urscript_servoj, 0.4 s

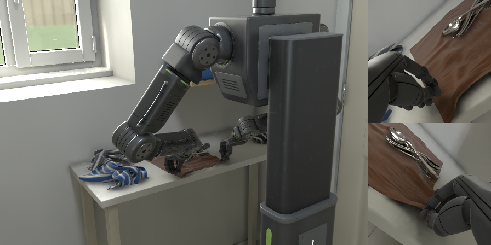R joints 9 39 -64 110 -20 -64 78, 384 -123 819, 14 0 -99, 99 0 14, 0, tips 12 48 96, 18 41 101, 4 35 96, -11 56 102, -23 57 91. L joints 17 37 -72 107 -19 -64 85, 395 96 817, 15 -6 -99, -99 0 -15, 0, tips 12 -47 101, 20 -41 102, 3 -37 101, -10 -43 102, -24 -44 92. Torso joints 851. Base. Camera -798 792 1420, 82 -50 -29, -53 -85 -3
servoj([0.1620, 0.6726, -1.1192, 1.9257, -0.3465, -1.1104, 1.3658]) # right
rq_move(255) # right
set_thumb([0.012, 0.048, 0.096]) # right
set_index([0.018, 0.041, 0.101]) # right
set_middle([0.004, 0.035, 0.096]) # right
set_ring([-0.011, 0.056, 0.102]) # right
set_little([-0.023, 0.057, 0.091]) # right
servoj([0.2965, 0.6428, -1.2644, 1.8746, -0.3250, -1.1114, 1.4882]) # left
rq_move(255) # left
set_thumb([0.012, -0.047, 0.101]) # left
set_index([0.020, -0.041, 0.102]) # left
set_middle([0.003, -0.037, 0.101]) # left
set_ring([-0.010, -0.043, 0.102]) # left
set_little([-0.024, -0.044, 0.092]) # left
set_torso([0.851])
set_base([0.000, 0.000, 0.0000])

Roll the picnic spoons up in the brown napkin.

rq_move(191) # right
set_thumb([0.010, 0.021, 0.102]) # right
set_index([0.020, 0.057, 0.108]) # right
set_middle([0.003, 0.052, 0.104]) # right
rq_move(254) # left
set_thumb([0.011, -0.040, 0.104]) # left
set_index([0.020, -0.041, 0.103]) # left
set_middle([0.002, -0.043, 0.104]) # left
set_ring([-0.010, -0.042, 0.102]) # left
set_little([-0.023, -0.044, 0.092]) # left
